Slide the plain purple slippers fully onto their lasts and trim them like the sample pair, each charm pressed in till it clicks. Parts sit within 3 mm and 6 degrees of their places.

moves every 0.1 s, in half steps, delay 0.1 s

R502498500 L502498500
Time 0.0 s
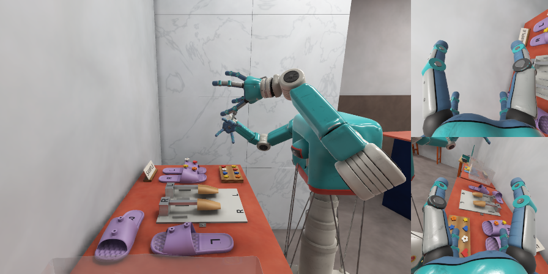C513 R532558551483510402410539520126t500427623i572500623m500572623r428500623e602590616 L518503436414511550550542576126t500573623i573500623m500427623r427500623e587542358

R502492500 L502492500
R502478500e499484496 L504478499e507478497
R502460498e499468494 L504462499e511458496
R504448499e499458494 L504448499e511446498
R502450500e499458494 L502448500e508448499
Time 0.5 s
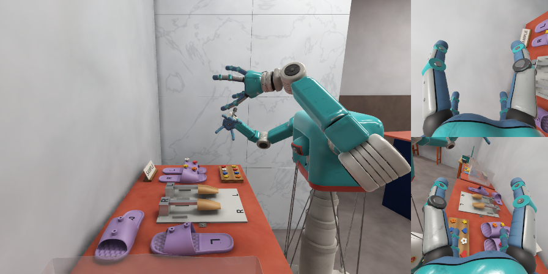C513 R533552551483510402410539520126t500427623i572500623m500572623r428500623e601586615 L518497436414511550550542576126t500573623i573500623m500427623r427500623e588537358

R500454500e499458494 L500452500e506452499
R500456498e501460496 L500458500e506456499
R502458500e501462496 L502458500e506458499
R502462500e503464496 L502462500e506460499
R500462500e503464494 L500462500e507460497
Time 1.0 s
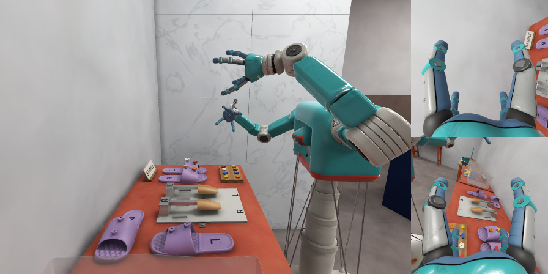C513 R533541551483510402410539520126t500427623i572500623m500572623r428500623e601575614 L518486436414511550550542576126t500573623i573500623m500427623r427500623e590524358

R500468500e503466492 L500468500e507464497
R502482500e505480495 L502482500e507478497
L502494500e504490499
Le502500498
hold
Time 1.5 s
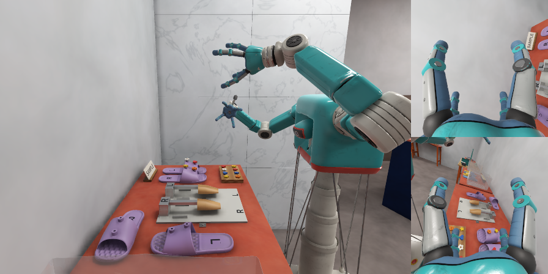C513 R532536552483510402410539520126t500427623i572500623m500572623r428500623e602568612 L518481437414511550550542576126t500573623i573500623m500427623r427500623e591516357

hold
hold
Lt500503499i503500499m500497499r497500499
Lt500513493i513500493m500487493r487500493
Lt500524484i524500484m500476484r476500484
Lt500527479i528500478m500472478r472500478
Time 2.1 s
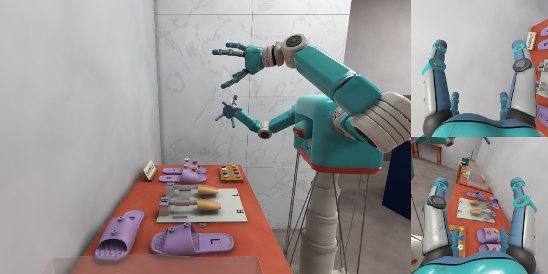C513 R532536551483510402410539520126t500427623i572500623m500572623r428500623e602568612 L518480436414511550550542576126t500576622i576500622m500424622r424500622e591516357

Lt500520483i522500481m500478481r478500481
hold
Lt500504495
hold
hold
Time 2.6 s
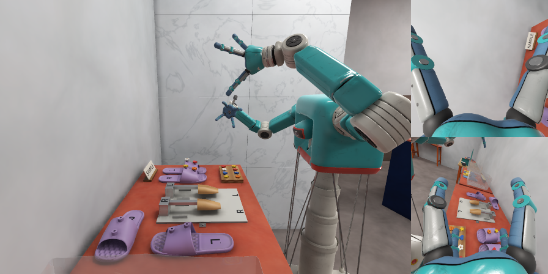C513 R532536551483510402410539520126t500427623i572500623m500572623r428500623e602568612 L518480436414511550550542576126t500604600i603500601m500397601r397500601e591516357

B500500504
B500500512
B500500524
R503496496 L505496497 B500501536
L505498497 B500502546
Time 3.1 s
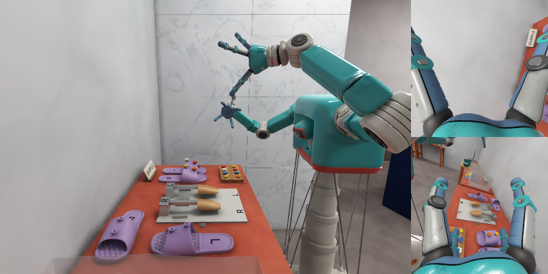C513 R530535547487510401409539516126t500427623i572500623m500572623r428500623e598568612 L521480431412511547547542578126t500604600i604500601m500396601r396500601e596516356

B500503554
B500504562
R501498498 L503496499 B500506569
B500508573
L501498498 B500510575
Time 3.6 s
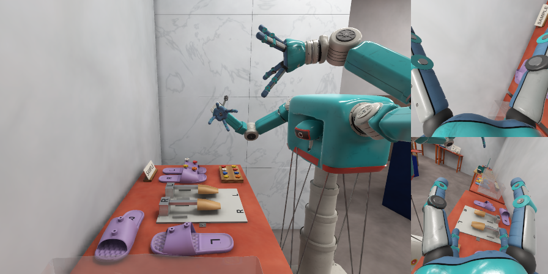C513 R522535522509510401408539495126t500427623i572500623m500572623r428500623e575568601 L538480407404511526528542586126t500604600i604500601m500396600r396500601e626516351

B500512576
R500498500 B501515576
B501517574
B501519569
B501522564
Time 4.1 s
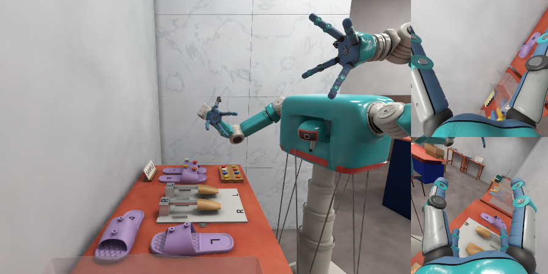C513 R518536488537510408413539470126t500427623i572500623m500572623r428500623e547568579 L567481383401511498503542591126t500604600i604500601m500396600r396500600e668516354

B503524561
B504526554
B504527539
L496498501 B504528525
B504529520
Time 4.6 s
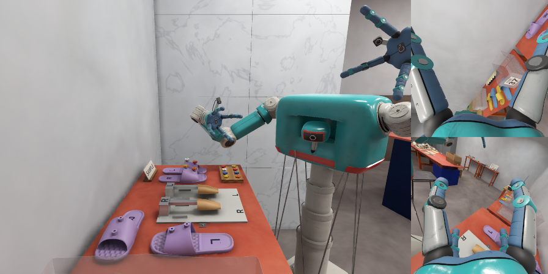C513 R522536465554510416421539454126t500427623i572500623m500572623r428500623e531568557 L589481371403511479486542590126t500604600i604500601m500396600r396500600e697516364

R503496500 B503530508
B506531501
R502496506 B516531501
L500498500 B529531489
B542530481
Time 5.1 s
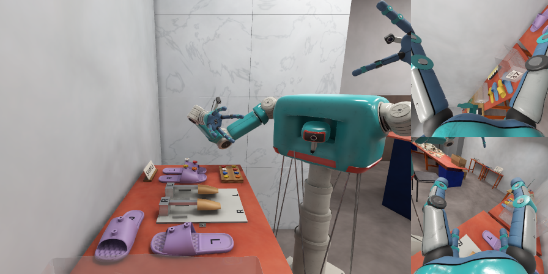C513 R521535455560510420424539448126t500427623i572500623m500572623r428500623e524568548 L596480366405511472479542588126t500604600i604500601m500396600r396500600e703516366

L488502496 B552528479
B558527479
L503496501 B562526478
B562525478
R498498501 B559525478
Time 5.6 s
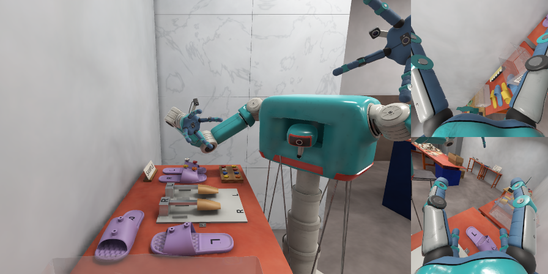C513 R497535436560510421424539448126t500427623i572500623m500572623r428500623e502568531 L571480348405511472479542588126t500604600i604500601m500396600r396500600e682516350

B554524477
B545523477
B532523477
B518523477
B508523473
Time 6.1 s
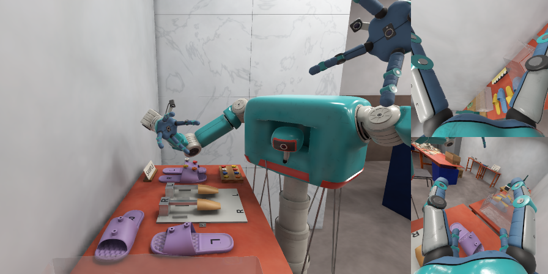C513 R479536423560510421425540448126t500427623i572500623m500572623r428500623e482568516 L554481334405512471479542588126t500604600i604500601m500396600r396500600e663516335

B503522471
B502521475
B502520472
B501519461
R501498504 L501496504 B501518453
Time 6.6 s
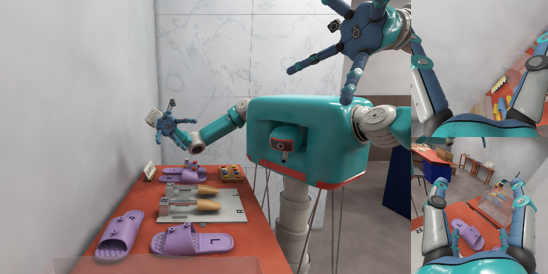C513 R476536433553510416420540455126t500427623i572500623m500572623r428500623e487568524 L542481337403511480487542590126t500604600i604500601m500396600r396500600e650516328

B501516451
R500498500 B502515441
B502514433
L499498501 B502512428
B502510425
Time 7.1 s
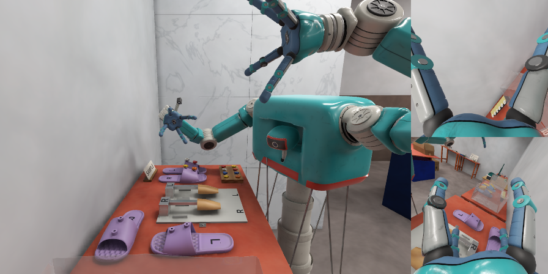C513 R474535462531510405411539475126t500427623i572500623m500572623r428500623e504568545 L515480353401511504509542590126t500604600i604500601m500396600r396500600e621516319

R500498500 B503507424
B504505421
L499498502 B504504420
R500498500 B503502419
B502499423
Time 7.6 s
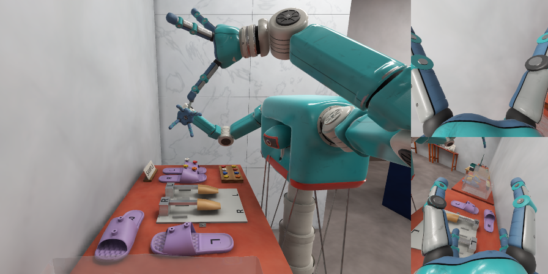C513 R479536495503510401408539502126t500427623i572500623m500572623r428500623e531568567 L487481380406511532534542584126t500604600i604500601m500396600r396500600e579516316

B502497428
R500498500 B503495433
L500498500 B502493439
L500498500 B501491446
B501489455
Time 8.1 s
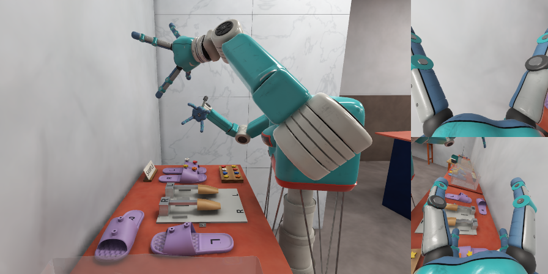C513 R488536520480510403411539523126t500427623i572500623m500572623r428500623e560568579 L470481406416511553552542574126t500604599i604500601m500396600r396500600e541516324

B501487465
R498498500 L500498500 B501486475
B501485482
L506496496 B501484490
R504496496 L506496494
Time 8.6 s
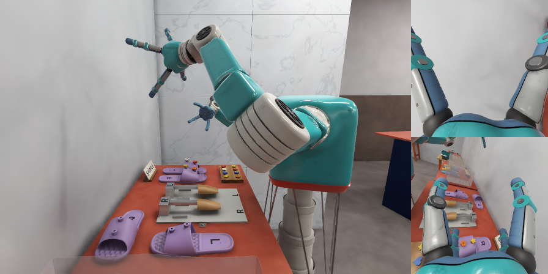C513 R495536532469510406414540533126t500427623i572500623m500572623r428500623e573568581 L463481420423511562561542567126t500604599i604500601m500396600r396500600e525516331

hold
L500498500
hold
hold
hold
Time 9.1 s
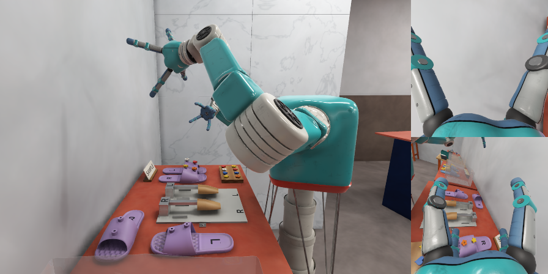C513 R497536532468510406415539534126t500427623i572500623m500572623r428500623e575568581 L464480421423511563561542567126t500605599i604500601m500396600r396500600e524516331

hold
hold
hold
L496518494496500492500t500499502i497500503m500503503r503500503 B500500500
L486544488492500484500t500489509i488500510m500512510r512500510
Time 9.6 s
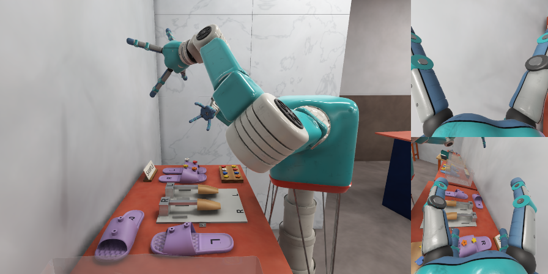C513 R497536532468510406415539534126t500427623i572500623m500572623r428500623e575568581 L464481421423512563562542567126t500605599i604500601m500396601r396500601e524516331

L482568480490502476500t500489509i489500509m500511509r511500509
R500498498 L472586476489502468500t500488509i494500505m500506505r506500505
R496500498 L466596473487500464500t500490507i500500499m500500499r500500499
L472594474485500464500t500492507i502500497m500498497r498500497
L474594474485500464500t500496504i514500486m500486486r486500486
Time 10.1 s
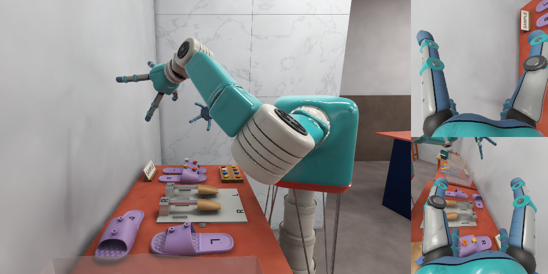C513 R497536532467510406415540534126t500427623i572500623m500572623r428500623e575568581 L457504415431539561572530562126t500589612i590500614m500410614r410500614e526520329

L470596473485498466500t500495504
L468598473485498466500t500490505i503500498m500497498r497500498
L468596475485498468500t500497501i506500494m500495494r494500494
L470594477485498474500i495500504m500505504r505500504
L470594477486498478500i495500503m500504502r505500503
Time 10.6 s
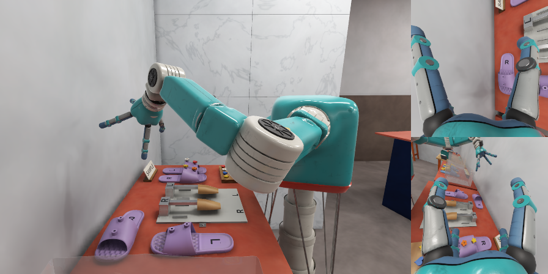C513 R496536532468510406415539534126t500427623i572500623m500572623r428500623e574568581 L449531408447566553579515560126t500581618i598500607m500403608r402500607e523524331

R502498502 L468596477486496480500i491500506m500503502r509500506
L468598477484496478500i490500506m500500499r510500506
L468596477483496472500i491500506m500498497r509500506
L467596475481494466500i497500502m500497496r503500502
L467596475481494460500t500501500i496500502m500494494r504500502
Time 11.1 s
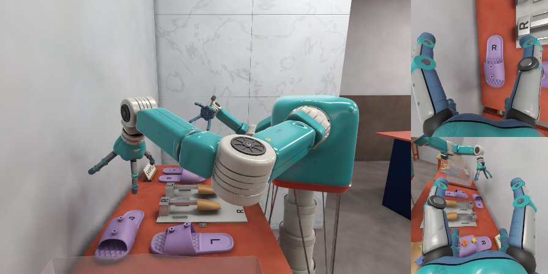C513 R496536532468510406415539534126t500427623i572500623m500572623r428500623e575568581 L440559401464584541579504561126t500583617i586500615m500410614r414500615e517532336

L467596475481494456500t500485506i475500509m500505503r524500509
L468594477483494456500t500500501i498500502m500488489r502500502
L470588479485496460500t500502499m500496496r498500500
L482572486489498474500i510500496m500496495
L494550494494498490500m500504501
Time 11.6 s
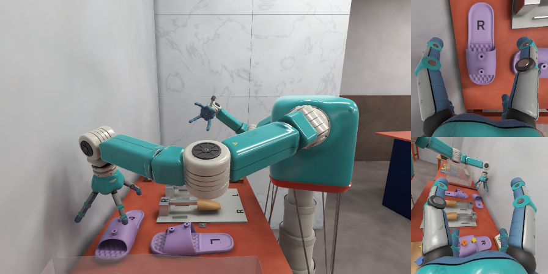C513 R496536532468510406415539534126t500427623i572500623m500572623r428500623e575568581 L432586395499597526574483565126t500581618i581500619m500406610r419500619e502539355

L502524496m500508505
L502506496m500509506
hold
hold
hold
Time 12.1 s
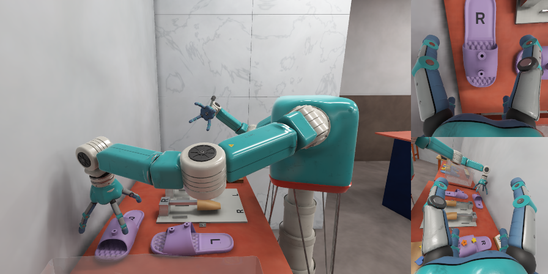C513 R496536532468510406415539534126t500427623i572500623m500572623r428500623e575568581 L432591395501597524574483566126t500583617i583500617m500415616r417500618e501541358

hold
L502494500
hold
L502494500
hold
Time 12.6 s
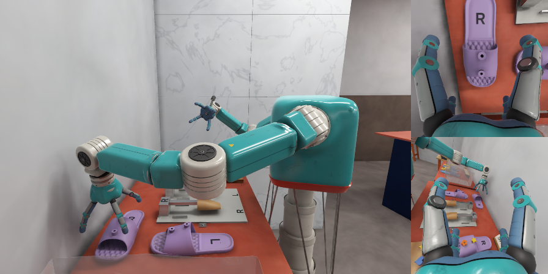C513 R496536532468510406415539534126t500427623i572500623m500572623r428500623e575568581 L432591395501597524574483566126t500583617i583500617m500417617r417500618e501541358

hold
hold
L504522500494500500500
L506548502490502500500
L506568504492502500500
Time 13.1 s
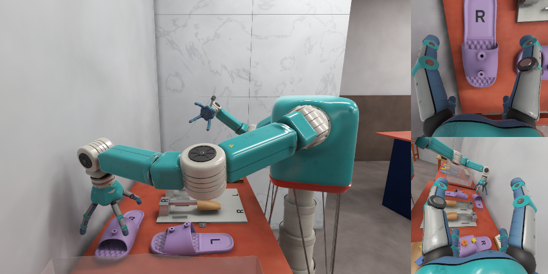C513 R496536532468510406415539534126t500427623i572500623m500572623r428500623e575568581 L433594395501598521574485566126t500583617i583500617m500417617r417500618e501542358

L504574504494500502500
L504566502496500500500
L502548500t500497503i495500503m500504503r506500504
L502526498t500489506i488500506m500512506r514500505
L502508498t500488506i488500506m500512506r514500505
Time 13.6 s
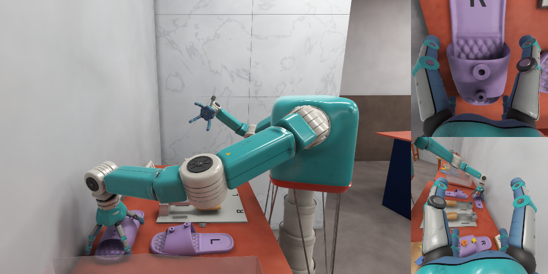C513 R496536532468510406415539534126t500427623i572500623m500572623r428500623e575568581 L433610395501598517574487566126t500583617i583500617m500417617r418500618e501549362

Lt500488504i489500504m500513504r513500503
Lt500493501i502500499m500509501r502500501
Lt500501500i505500498m500506501r500500501
Lt500506498i493500503m500503502r507500502
Lt500501500i484500505m500510503r514500503
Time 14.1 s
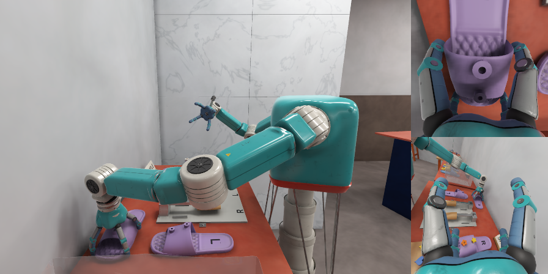C513 R496536532468510406415539534126t500427623i572500623m500572623r428500623e575568581 L433611395501598517574487566126t500571623i576500621m500432623r429500623e501549363

Lt500495502i477500506m500517504r520500504
L502498500t500492502i480500504m500518503r520500503
Lt500493502m500515503
Li486500503
L502498500500500500500
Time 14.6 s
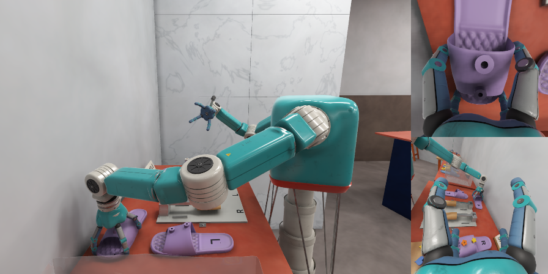C513 R496536532468510406415539534126t500427623i572500623m500572623r428500623e575568581 L433611395501598517574488566121t500571623i565500625m500437625r436500624e501549362

Lm500513502
hold
Lm499512502
L502496498m499512502
L502476498i491500502m499511502
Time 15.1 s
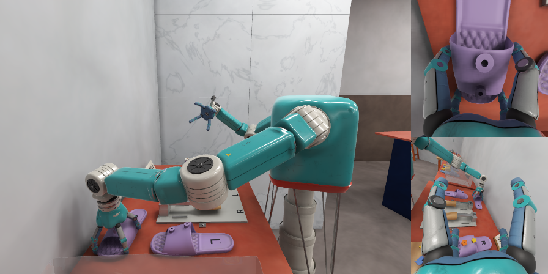C513 R496536532468510406415539534126t500427623i572500623m500572623r428500623e575568581 L433611395501599517574488566116t500569623i562500626m500439625r439500625e501549362

L504450500m499510501
L510422506500496500500m499509501e502476480
L524410513500492500500t500497501m499508501r511501501
L547418523500484500500i494501500m498507501r511501501
L571434534500478500500i495501500m498507501r511501501
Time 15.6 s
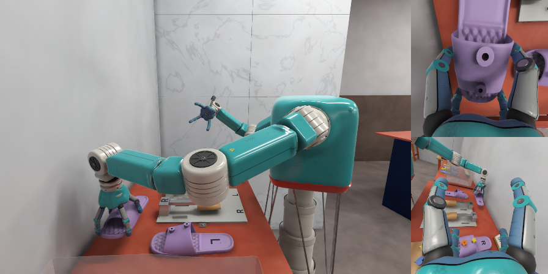C513 R496536532468510406415540534126t500427623i572500623m500572623r428500623e574569581 L435597397500599517572488568113t500568624i559500626m500442626r441500625e502544358

L587448540500474500500i495501500m498508501r511501501
L591458544502470500500t499498501i495501501m498508501r511501501
L593470548502468498500t499498501i495502501m498508501r510501501
L593482548500468498500t499498501i495502501m498507501r510502501
L591496546500470498500t499498501i495502501m498507501r510502502
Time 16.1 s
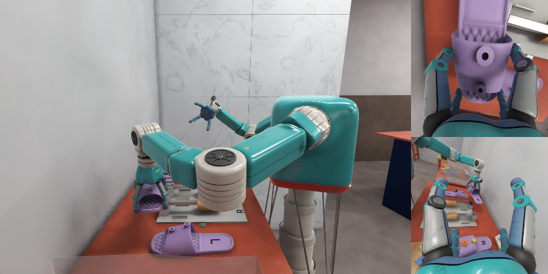C513 R496536532468510406415539534126t500427623i572500623m500572623r428500623e574569581 L460584409495599516550488586112t500567624i559500626m500442626r442500625e509540346

L585506542502472500500t499498501i495502501m498507501r511502502
L567510534502478500500t499498500i495502501m498507501r511502501
L547510523500484498500t499498500i495502501m497507501r511502501
L524506513500492498500t499498500i495502501m497507501r511502501
L508500504t499498501i495502501m497507501r510502501
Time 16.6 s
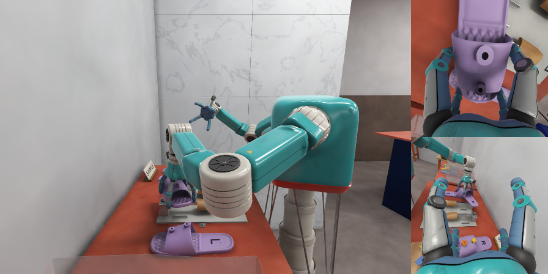C513 R496536532468510406415539534126t500427623i572500623m500572623r428500623e574569581 L477586418492599515532488594111t500567624i559500626m500442626r442500626e511542344

Lt499498501i495502501m497507501r511502501
Lt499498501i495502501m497507501r511502501
Lt499498500i495503500m497507501r511503501 B499500500
Lt499498500i496503500m497507501r511503501 B491500503
Lt499498500i496503500m497507501r511503501 B476500509
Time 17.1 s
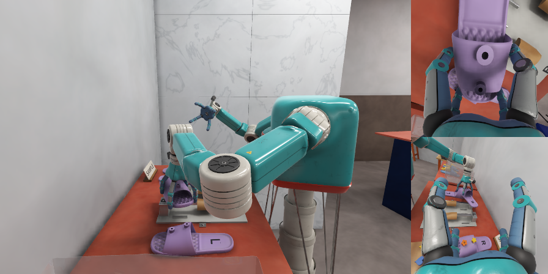C513 R497536532468510406415540534126t500427623i572500623m500572623r428500623e575569581 L478587418493599515531488594111t500566624i559500626m500442626r442500626e511543344

Lt499498501i496503501m497507501r511503501 B462500515
Lt499499501i495503501m497507501r511503501 B454500517
Lt499498501i495503501m497507501r511503501 B452500519
Lt499498500i496503501m497507501r511503501 B458501519
L500498500t499498500i496503501m497507501r511503501 B470501516
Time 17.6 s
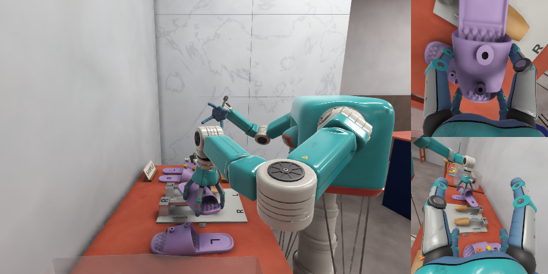C513 R515536521472510405413539530126t500427623i572500623m500572623r428500623e589569575 L501586407492599515527488595111t500566625i559500626m500442626r442500626e535543335

Lt499498500i496503501m497507501r511503501
Lt499499501i495503501m497507501r511503501
Lt499499501i496503501m497507501r511503501
Lt499498501i496503501m497506501r511503501
Lt499498500i496503500m497506501r511503501
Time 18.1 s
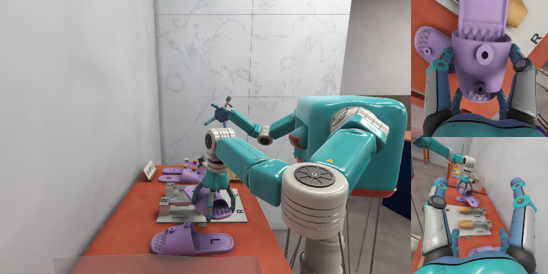C513 R517536517474510404413540528126t500427623i572500623m500572623r428500623e593569572 L507587402492599515525488596111t500566625i559500626m500442626r443500626e546543331

Lt499498500i496503500m497506501r511503501
Lt499499500i496503500m497507501r512503501
Lt499499501i496503501m497507501r512503501
Lt499499501i496503501m497507501r512503501
Lt499498501i496503501m497506501r511503501
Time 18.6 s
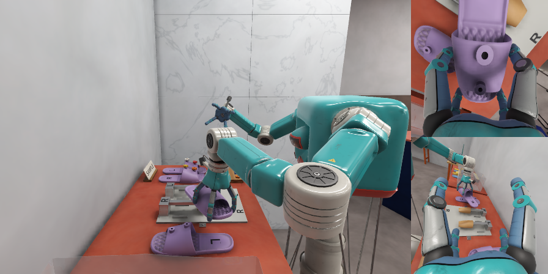C513 R518536517474510404412539528126t500427623i572500623m500572623r428500623e593569572 L507586402491599515525488596111t500566625i559500626m500442626r443500626e546543331

L504496502500498500500t499498500i496504501m497506501r511504501 B500500500
L519488516498488498500t499498500i496504501m497506501r511504501
L537478532496476496500t499498500i496504501m497507501r512504501
L558472550495464491500t499499500i496504500m497507501r512504501
L573470563495452489500t499499500i496504500m497507501r512504501
